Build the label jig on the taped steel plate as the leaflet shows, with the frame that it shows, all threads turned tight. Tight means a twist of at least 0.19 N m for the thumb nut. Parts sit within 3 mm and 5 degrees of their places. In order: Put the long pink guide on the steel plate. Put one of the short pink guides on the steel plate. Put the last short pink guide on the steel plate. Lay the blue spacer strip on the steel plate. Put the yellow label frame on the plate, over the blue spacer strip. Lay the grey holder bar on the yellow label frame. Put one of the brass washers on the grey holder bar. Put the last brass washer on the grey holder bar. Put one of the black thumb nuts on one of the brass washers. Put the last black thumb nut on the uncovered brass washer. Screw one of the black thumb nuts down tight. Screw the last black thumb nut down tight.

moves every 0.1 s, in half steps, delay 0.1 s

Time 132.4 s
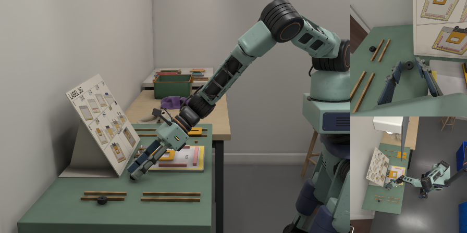C514 R467621593428566477469500595046e570512580

R500500500500500500460
R500500500500500500460
R500500500500500500460
R500500500500500500463
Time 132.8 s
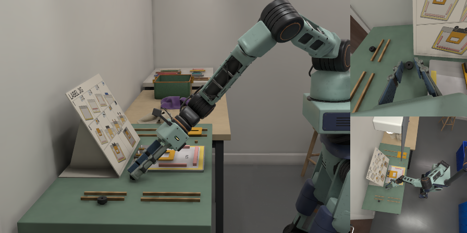C514 R467621593428566477469500595031e570512580

hold
hold
R500494500
R500484500
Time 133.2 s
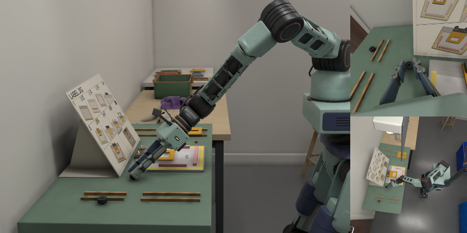C514 R467621593428566477469500595024e570512580

R500470500
R500458500
R500456500
R500464500
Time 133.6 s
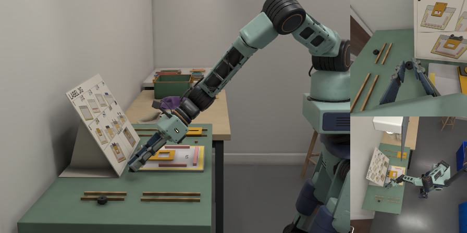C514 R467614593428566477469500595024e572507581

R498476501
hold
hold
hold
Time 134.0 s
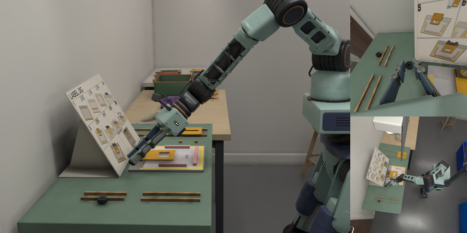C514 R467610593428566477469500595024e573502583

R501496510500502500500
R501492525500504500500
R501484552500508500500
R502482575500512500500
R503482593500516500500
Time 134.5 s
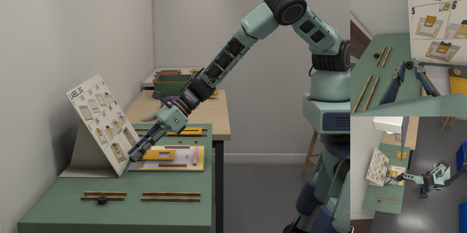C514 R467608599427566479472500596024e573500584

R502486602500518500500
R501496606500518500500
R501506600500518500500
R502514581500516500500
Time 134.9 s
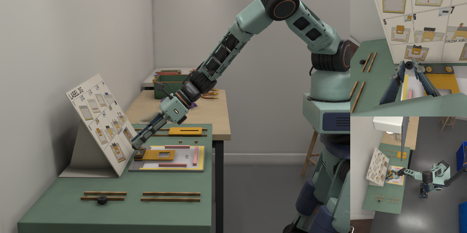C514 R468605620425566488484500599024e569498590

R502520556500510500500
R500518529
R499512511500502500500
hold
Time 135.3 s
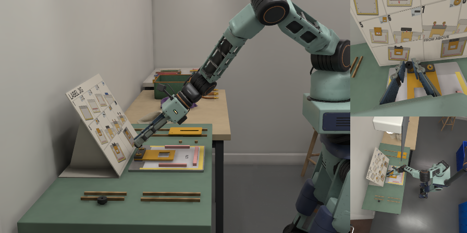C514 R468609633425566494492500600024e564501593

hold
hold
R500500500
R502504499
R501508498
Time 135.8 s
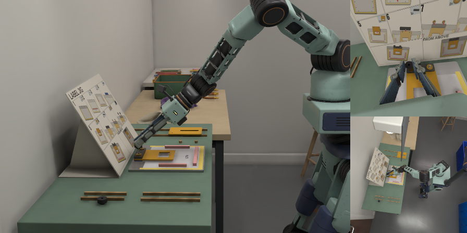C514 R468610633425566494492500600024e564502593

R501510498
R500510500
R500510500
R500510500
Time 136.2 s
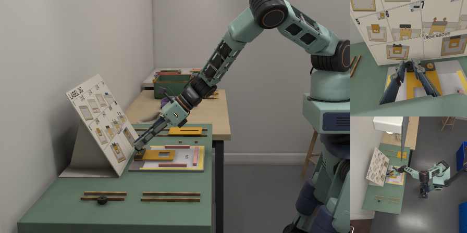C514 R468612633425566494492500600024e563503592

R500512500
R500510500
R500506500
R500500500
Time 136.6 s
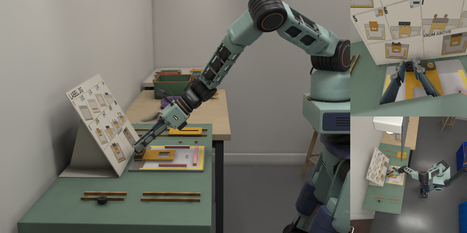C514 R468613633425565494492500600023e562505592

hold
hold
hold
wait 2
R502500499500500500517
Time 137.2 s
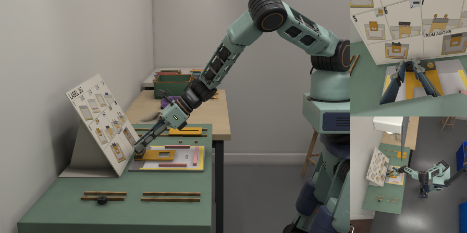C514 R468613633425566494492500600023e562505592

hold
hold
hold
hold
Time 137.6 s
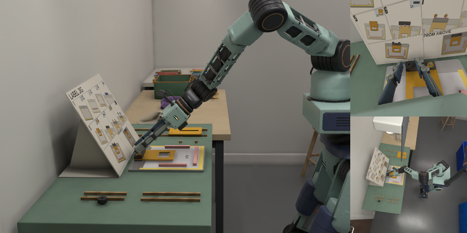C514 R468613633425565494492500600040e563505591

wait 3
R502492499
R503484497500498500500
R502476480500492500500
R498470459500482500500
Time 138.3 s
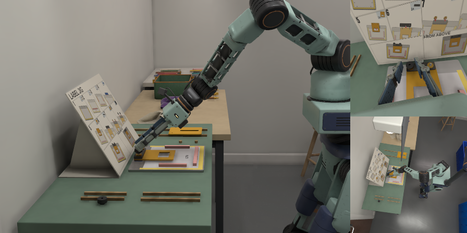C514 R469611633425566493491500600040e563504592

R489476428500470500500
R477484403501462502500
R473492389501456502500
R472494385498452501500
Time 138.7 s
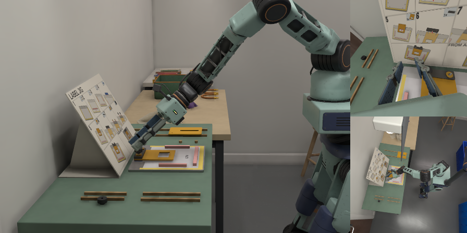C514 R465607615428565476468500595040e565500593

R472498387498452501500
R472500387498454501500
R474504387498454501500e476536503
R472504385499452502506e471548502
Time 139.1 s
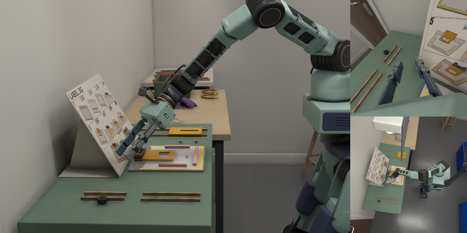C514 R459606591440564452437500578040e561503595

R474510385499452502500
R474512387498454501500
R474512395498456501500
R477512403498460501500
